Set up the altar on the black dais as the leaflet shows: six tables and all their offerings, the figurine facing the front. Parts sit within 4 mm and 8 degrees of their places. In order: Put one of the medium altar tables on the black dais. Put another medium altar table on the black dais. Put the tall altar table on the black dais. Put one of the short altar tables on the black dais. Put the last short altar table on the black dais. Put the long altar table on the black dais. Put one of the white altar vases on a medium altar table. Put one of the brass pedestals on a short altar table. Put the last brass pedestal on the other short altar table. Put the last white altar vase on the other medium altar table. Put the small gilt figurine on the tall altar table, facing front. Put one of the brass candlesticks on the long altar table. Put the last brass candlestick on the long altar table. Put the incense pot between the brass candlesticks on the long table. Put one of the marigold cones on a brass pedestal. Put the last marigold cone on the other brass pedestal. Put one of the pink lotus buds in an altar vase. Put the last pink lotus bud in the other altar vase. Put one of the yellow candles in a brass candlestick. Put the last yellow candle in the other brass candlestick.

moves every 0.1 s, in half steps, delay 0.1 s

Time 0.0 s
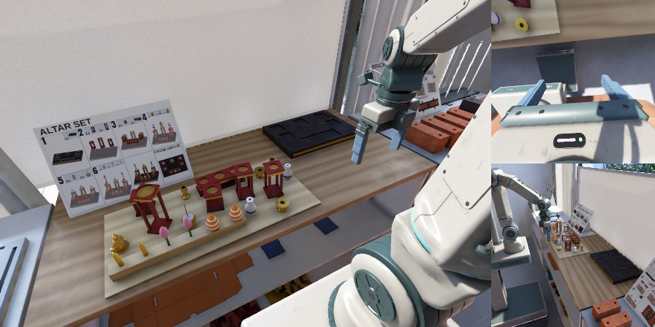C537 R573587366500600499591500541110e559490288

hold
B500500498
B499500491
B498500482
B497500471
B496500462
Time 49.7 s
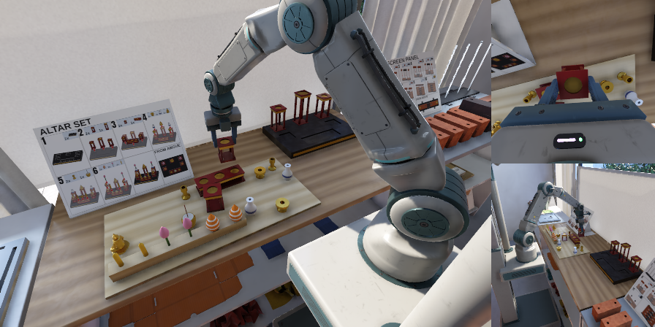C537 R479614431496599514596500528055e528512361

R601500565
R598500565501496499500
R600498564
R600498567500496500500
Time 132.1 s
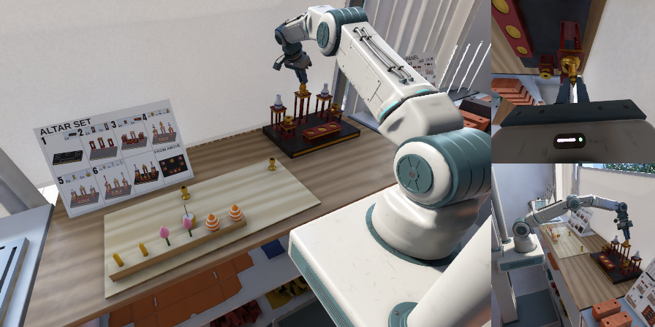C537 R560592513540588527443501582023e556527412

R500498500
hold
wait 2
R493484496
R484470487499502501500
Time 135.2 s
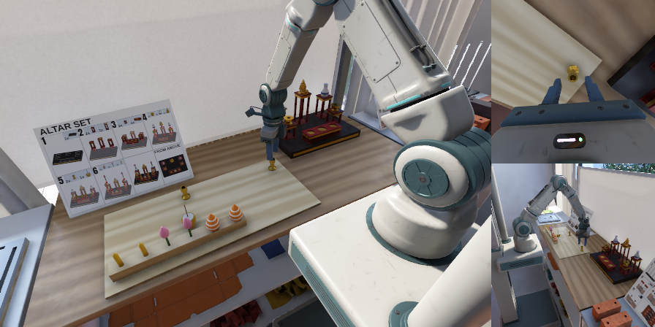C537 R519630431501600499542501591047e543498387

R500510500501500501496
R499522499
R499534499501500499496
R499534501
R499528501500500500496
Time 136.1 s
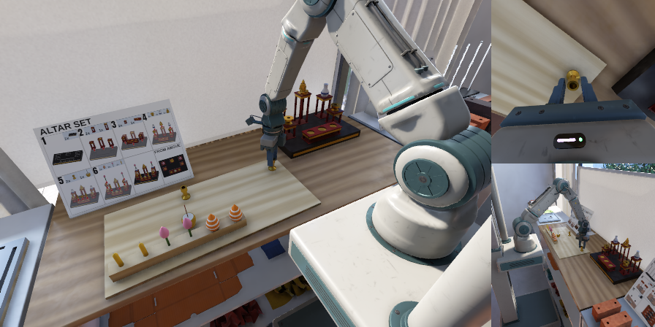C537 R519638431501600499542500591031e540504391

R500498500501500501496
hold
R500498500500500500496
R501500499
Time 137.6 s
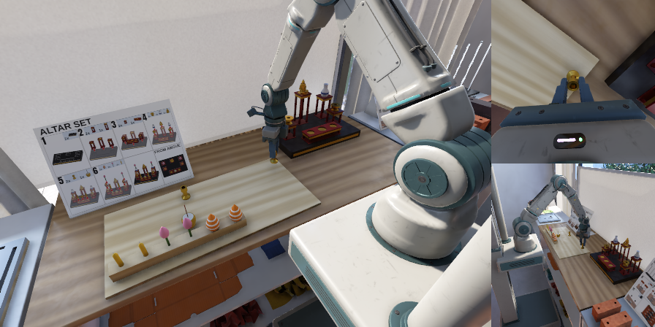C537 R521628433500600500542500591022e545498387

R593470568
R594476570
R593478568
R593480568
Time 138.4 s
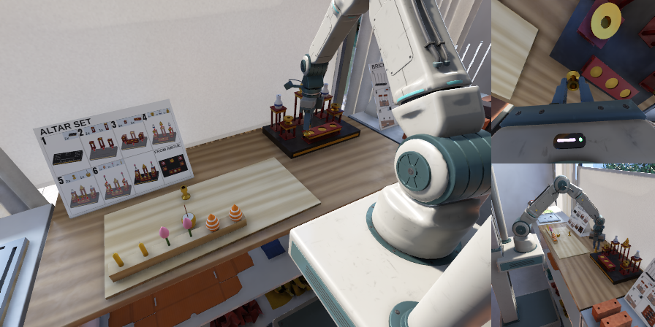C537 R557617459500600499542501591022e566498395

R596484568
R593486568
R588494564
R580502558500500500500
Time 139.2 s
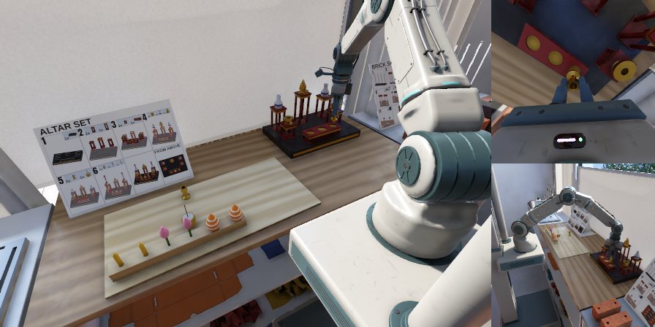C537 R588617482500600499542501591022e583512407

hold
R499504499
hold
hold
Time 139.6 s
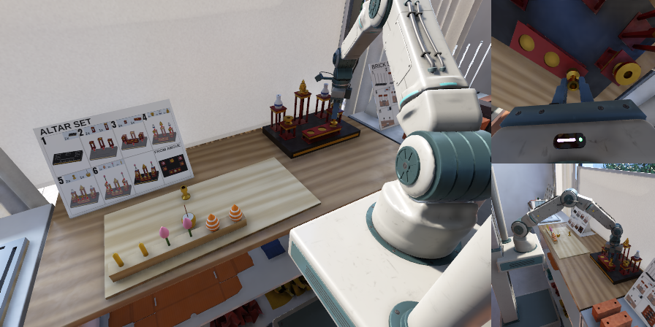C537 R588620482500600499542501591022e583514408

hold
R500506500
R499512499
R499516499
R500514500
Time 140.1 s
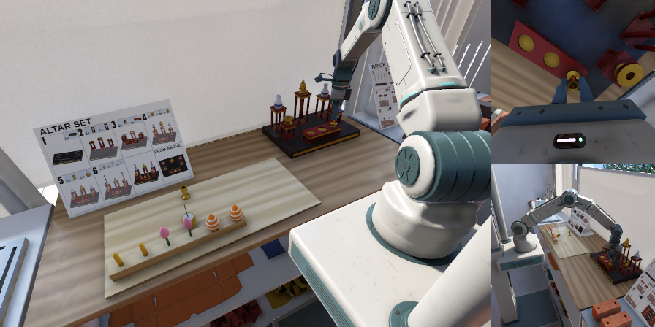C537 R588622482500600499542501591022e583514409

R500510500
R500508500
hold
hold
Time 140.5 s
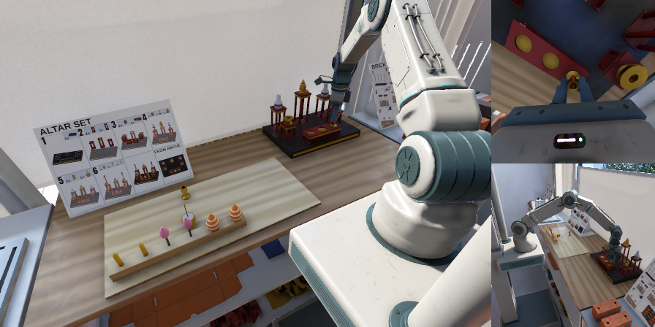C537 R588624482500600499542501591022e583515409

hold
R501500499500500500514
hold
hold
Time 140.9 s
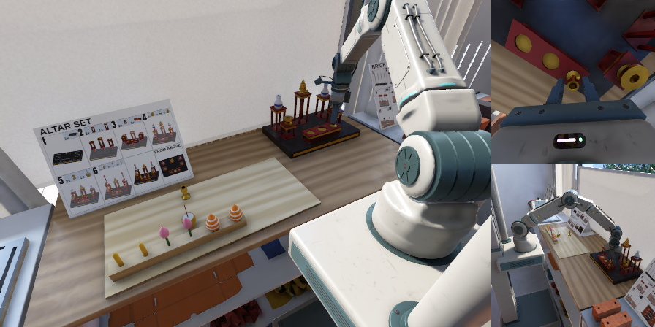C537 R588624482500600499542501591036e583515409

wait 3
R500482500
R497464500
R486446492500502500500
R469444483500506500500
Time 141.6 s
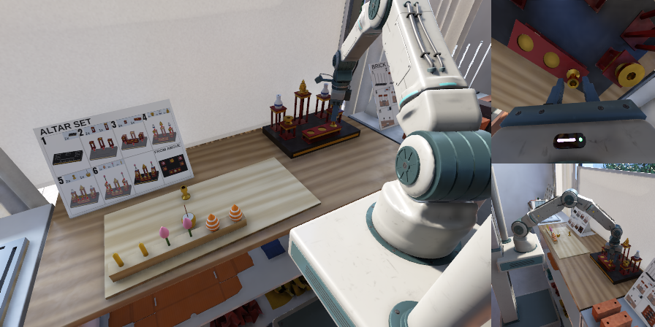C537 R588621482500600499542501591036e583514408

R439460465500510500500
R412482450500514500503
R397498442499516499500
R396504440500518500500
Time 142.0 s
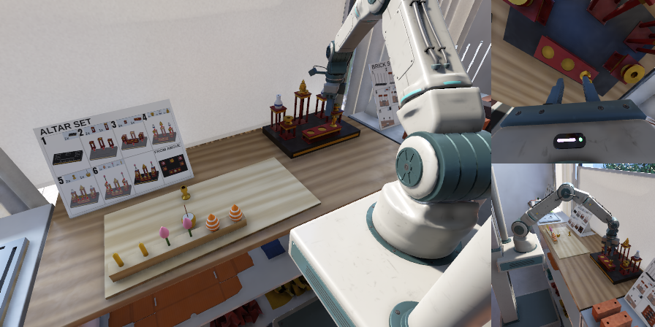C537 R577613475500600499548501588039e577505402

R396508440500518500500
R397510439500518500500
R396510440499518501500
R396510440499518501503e437486470
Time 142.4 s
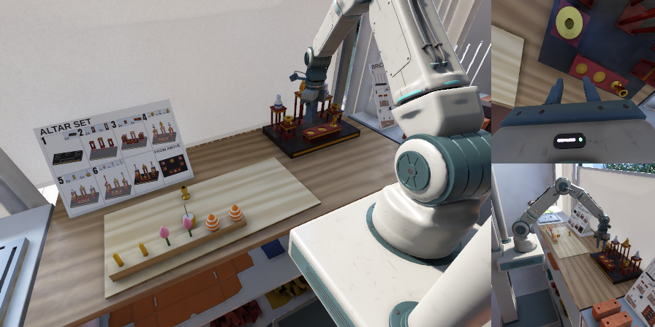C537 R556614463501600500559500581039e565499396

R396510440500518500500
R395510439500516500500
R396508440500516500500
R397510439499518501500
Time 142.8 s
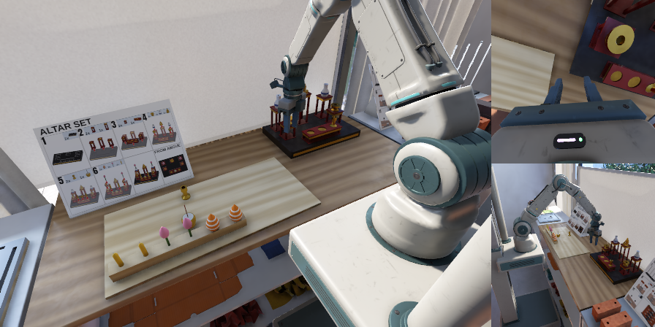C537 R535616451501600500568500573042e552497390

R397510439500518500500
R397510439500518500500
R396508440500518500500
R396510440499518501503
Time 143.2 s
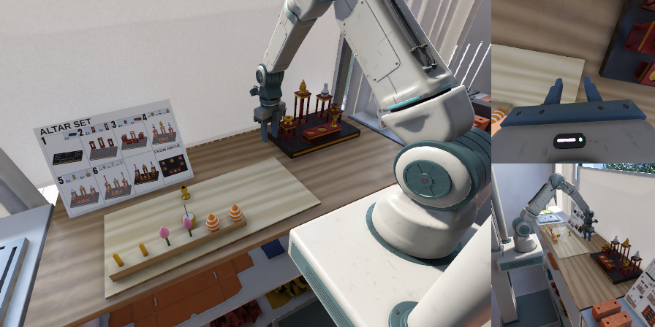C537 R515618439501600500577500564042e540497383

R396510440499516501500
R397510439500516500500
R397508439500518500500
R397508439500518500500
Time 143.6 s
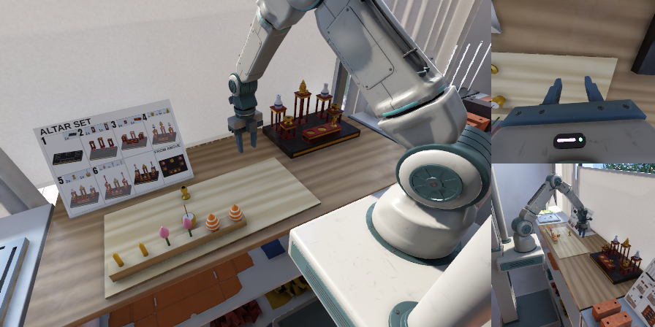C537 R494620427501600500584500554045e529499376

R397508442499518501500
R396510440500518500503
R396510440500518500500
R397510439500516500500
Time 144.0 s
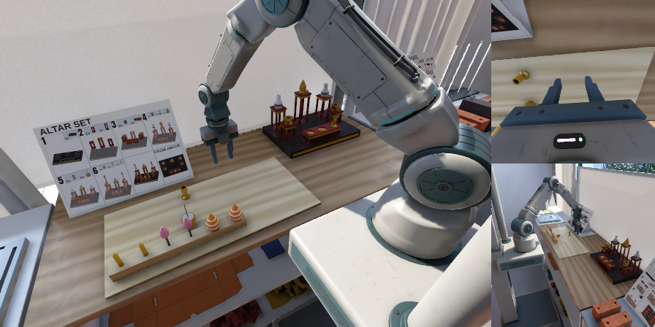C537 R473622415501600499590499543048e517504368

R399512440499516501500e444538457
R403514442499516501500e446542458
R413518449500514500500e453544465
R433522460500512500500
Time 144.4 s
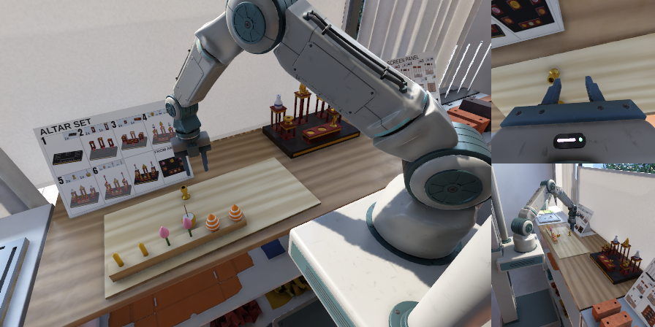C537 R452624403501600499595499532048e506511360

R459524476501508501500
R481524490
R496514499
hold
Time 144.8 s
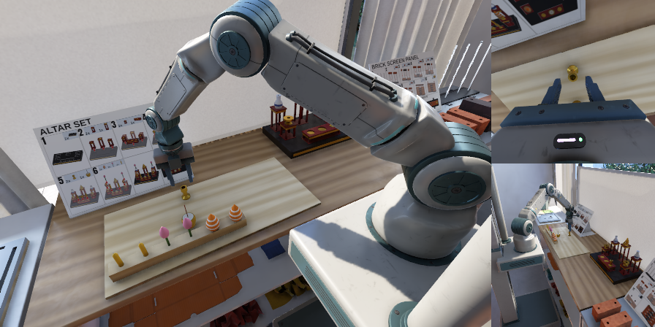C537 R442629398501600500597499526048e500518356

hold
hold
hold
R500510500500500500496
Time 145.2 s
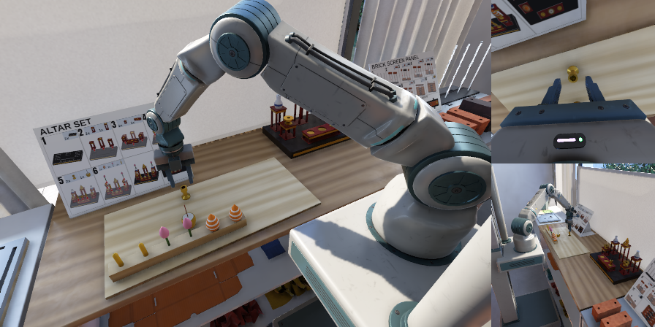C537 R442630398501600500597499526048e500518357

R500522500
R500532500499502499496
R501534501
R503528500500500500496
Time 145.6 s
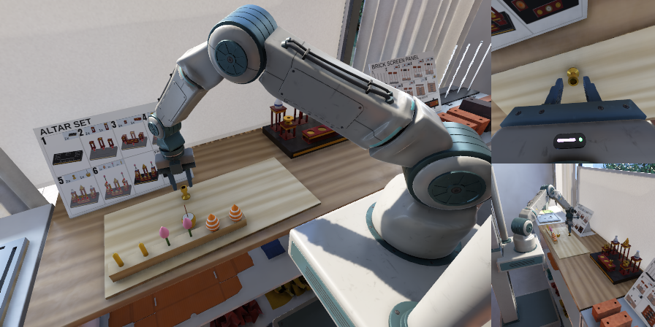C537 R442634398501600499597499525040e499521357

R500518500
R500508500500500500496
R500504500
hold
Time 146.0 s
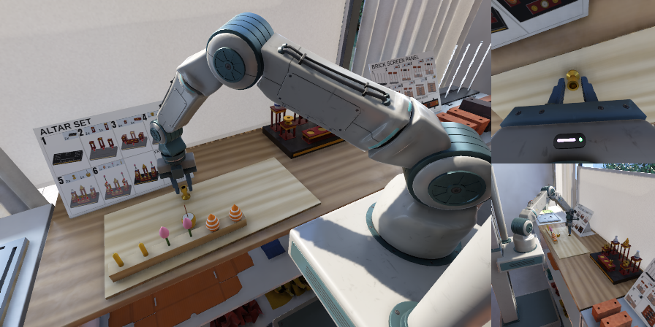C537 R442638398501600499597499525032e498523358

R500500500500500500496
hold
R500500500500500500496
hold
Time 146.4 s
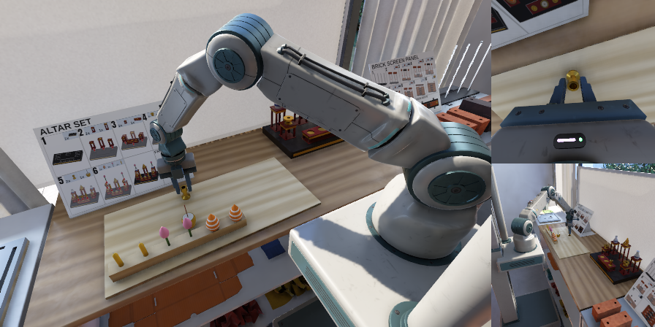C537 R442638398501600499597499525024e498524358

R500498500501500501496
hold
R500498500500500500496
hold
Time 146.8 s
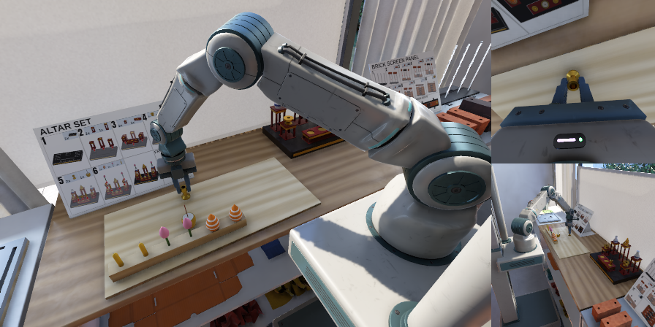C537 R442638398501600500597499525022e498523358

hold
hold
R501482501
R504462501
R520442511
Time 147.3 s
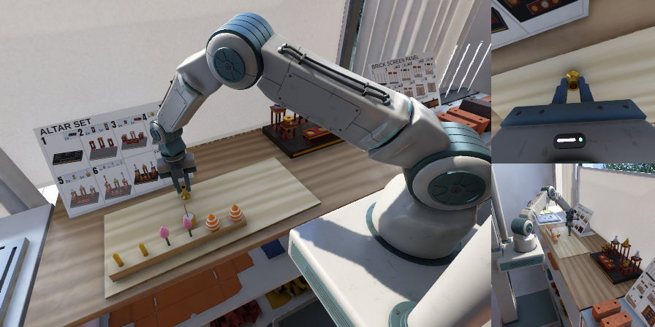C537 R442637398501600500597499525022e498523358

R540438522
R567448543
R588464556
R601478562
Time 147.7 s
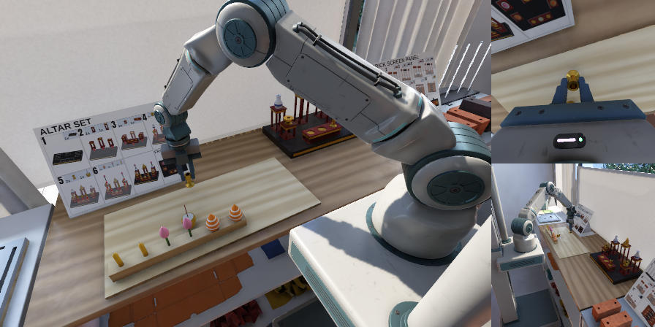C537 R450626402501600500597499525022e504513359

R604484562
R603486561
R601486562
R603486564
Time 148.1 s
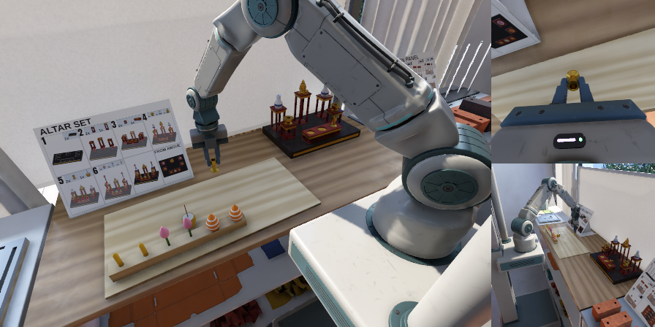C537 R470622414501600499597499525022e515505366

R603486564
R604488562
R604486562
R603486564
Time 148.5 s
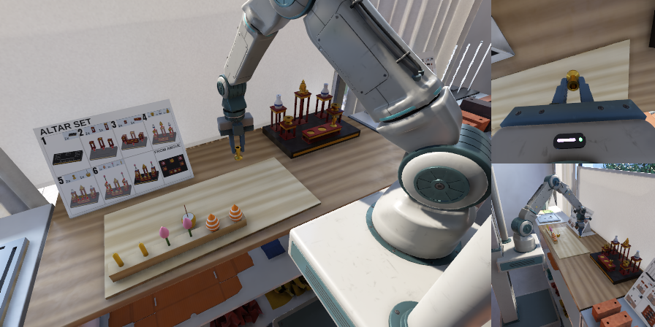C537 R491619427501600499597499525022e525500373

R601486562
R601488562
R603488561
R604486562
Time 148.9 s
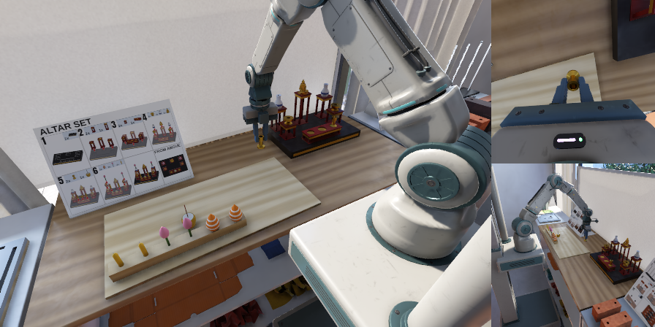C537 R511617439501600499597500525022e536497381

R603486564
R603486564e544504532
R604488562e544508532
R603490564e547512535
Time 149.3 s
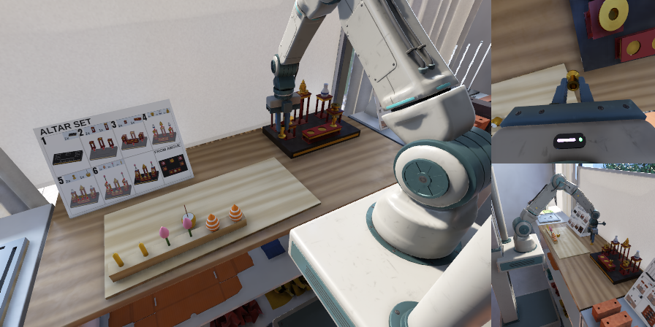C537 R532614452501600499597500525022e546497387

R603494561e550518538
R598500560e547522538
R588506553e541524538
R564520540e529526534
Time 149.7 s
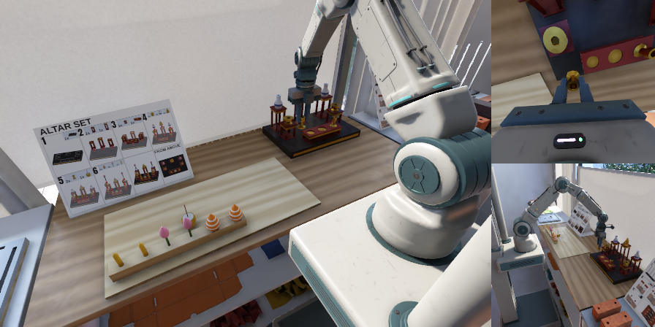C537 R553613464500600499597500525022e556501395

R537532522e516526527
R514534508e506522520
R504526501e502514513
R501514501e500508506
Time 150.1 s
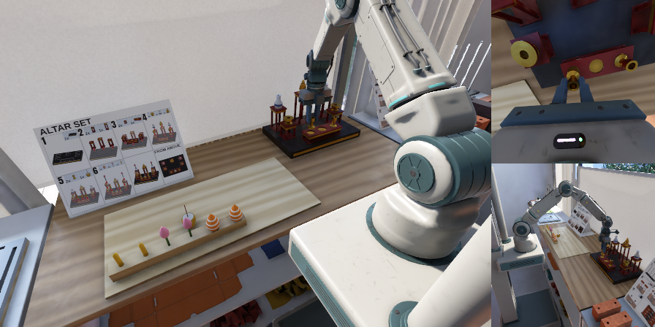C537 R562618470501600499597500525022e560506401

R500506500e499504501
hold
hold
hold
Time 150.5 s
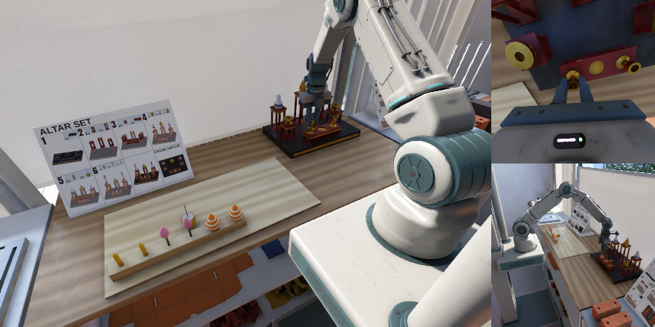C537 R562620470501600499597500525022e560507401

R500506497
R500512497
R500516497
R500514500
R500512500
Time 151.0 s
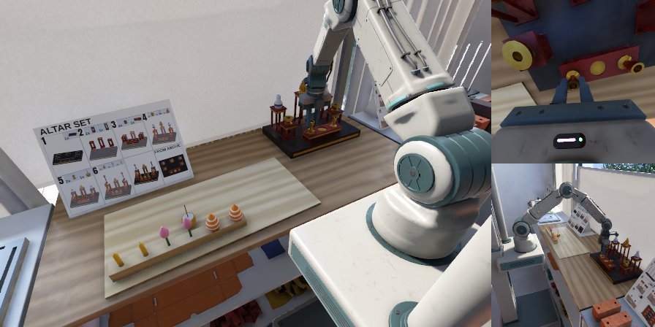C537 R562622470501600499597500525022e560508402

R500508500
hold
hold
R500500500500498500515
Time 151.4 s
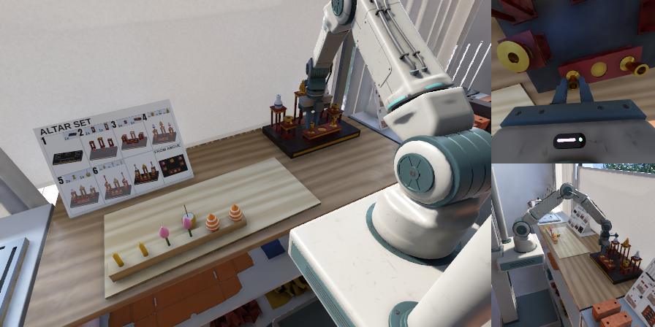C537 R562624470501600499597500525022e560509403

hold
hold
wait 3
R500482500
R499464499
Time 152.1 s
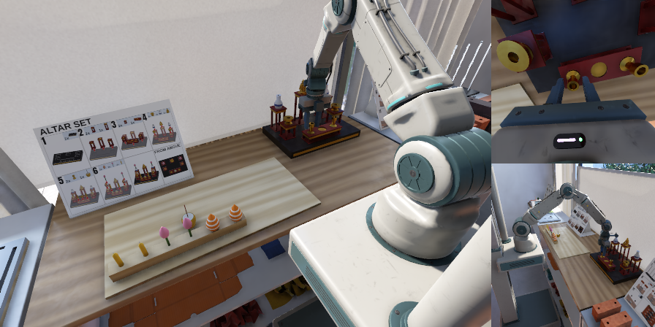C537 R562624470501600499597500526037e560509403

R491444492
R480440480500498500503
R454452458500492500500
R430470437500486500500
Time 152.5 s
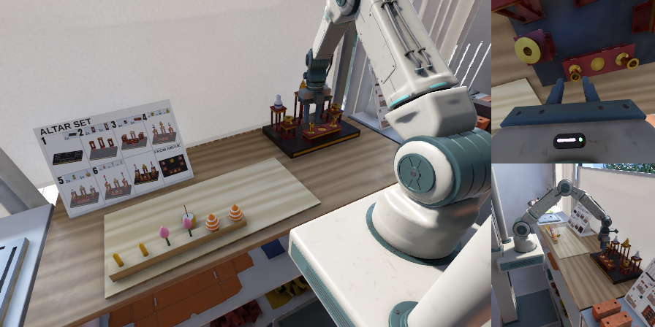C537 R560615468500600499596500527040e559503398

R416488423500484500500
R413494420500484500505
R413498420499486501500
R413498420499484501500
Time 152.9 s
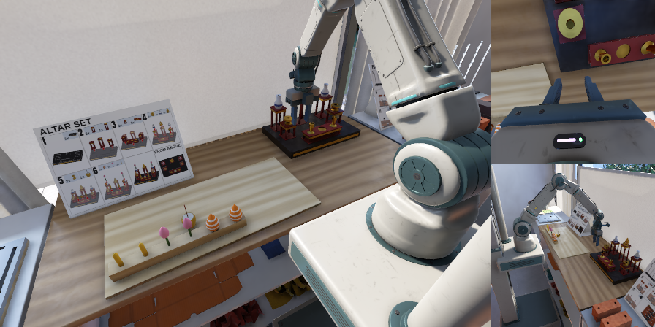C537 R545611454501600499593500536045e554495388

R416500420500484500500
R414500422500484500505
R413498420500486500500
R413498420499484499500
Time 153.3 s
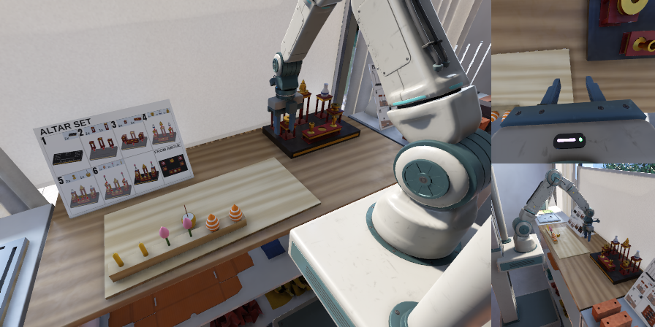C537 R528611438500600500589500546050e547490378

R416498420499484499500
R414498422499484501505
R414498422499484501500
R413498420500484500500
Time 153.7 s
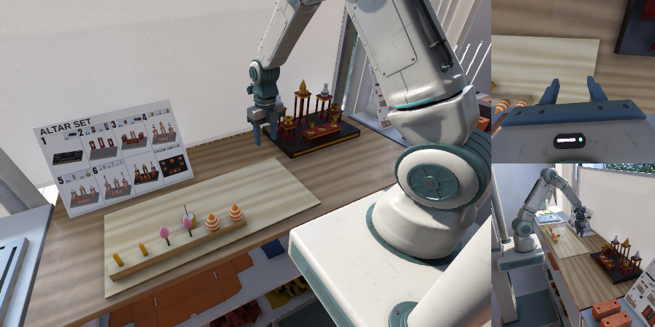C537 R510610422501600499583500556055e541488370

R414498419500486500500e461498457
R414498419500486500505
R416498420500484500500
R414498422500484500500
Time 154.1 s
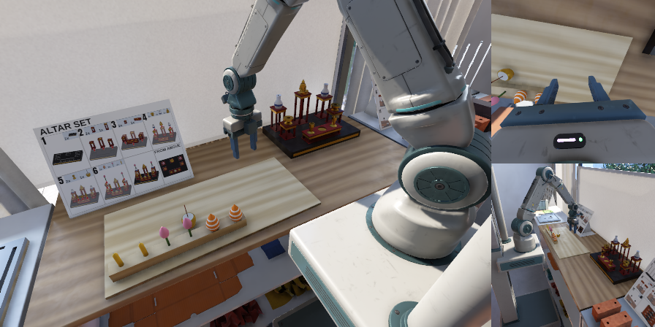C537 R493610406501600499577500564060e534487362

R413498420499484501500
R413498420499484501505
R416498420500484500500
R414500422500484500500
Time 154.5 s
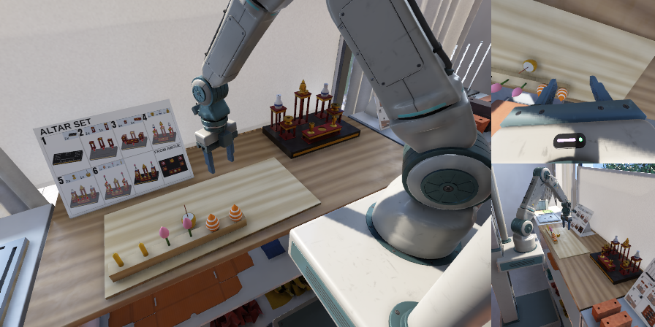C537 R475609390501600499569500572065e527489355

R416506420500486500500
R420522427500486500504
R434550439499488501500
R451578455499490501500
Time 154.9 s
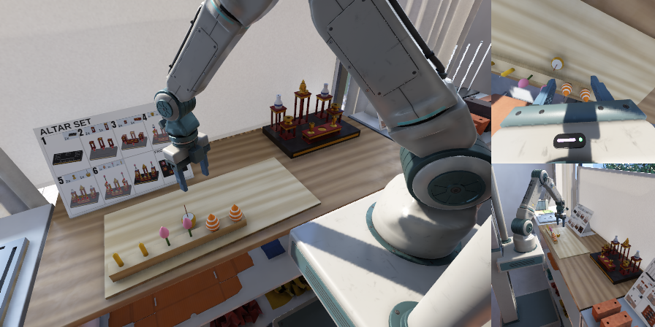C537 R458611375502600500561499579069e518494349

R473586476
R487578487
R496554496
R500534500
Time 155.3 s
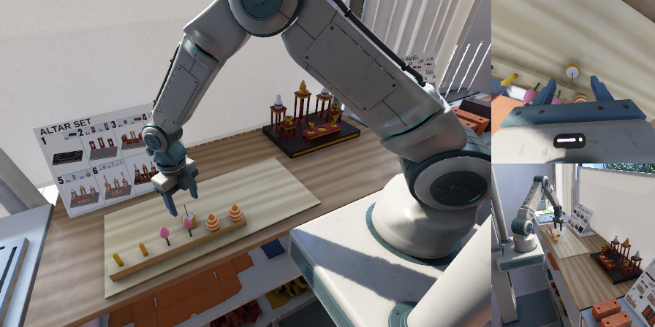C537 R451627368502600499557500582069e508504349

R500516500
hold
hold
hold
